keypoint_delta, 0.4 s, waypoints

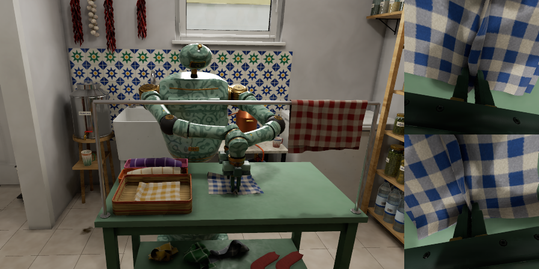R 139 581 1196, -1 100 0, -100 -1 -4, 3. L 150 580 1077, 1 100 1, 100 -1 5, 12. Base. Camera 596, 0 30 95, 100 -2 0

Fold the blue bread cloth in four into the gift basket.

R499498500496499500505499500 L500498500495499499506499499 B500500500
